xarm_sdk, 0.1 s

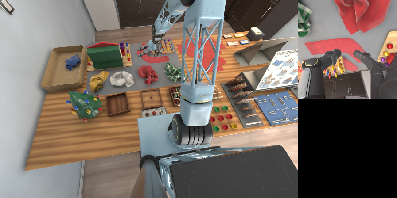R 798 33 922, 26 7 -96, 13 98 11, 32, tips 0 -29 176, 30 125 157, 0 27 178, -30 125 157. Base. Camera 1 194 1655, 43 -7 -90, -16 -99 0
arm.set_servo_cartesian([798.5, 32.8, 921.9, 173.6, 14.0, 170.6])
arm.set_gripper_position(179)
arm.move_thumb(0.0, -28.7, 175.6)
arm.move_index(30.3, 124.8, 156.8)
arm.move_middle(0.0, 26.6, 178.3)
arm.move_ring(-30.3, 124.5, 157.2)
base.move(0.0, 0.0, 0.0)

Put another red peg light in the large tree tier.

arm.set_servo_cartesian([849.0, -9.9, 916.7, 173.0, 14.4, 162.5])
arm.set_gripper_position(177)
arm.move_thumb(0.0, -28.9, 175.5)
arm.move_index(30.3, 124.7, 157.1)
arm.move_middle(0.0, 26.5, 178.3)
arm.move_ring(-30.3, 124.0, 157.8)
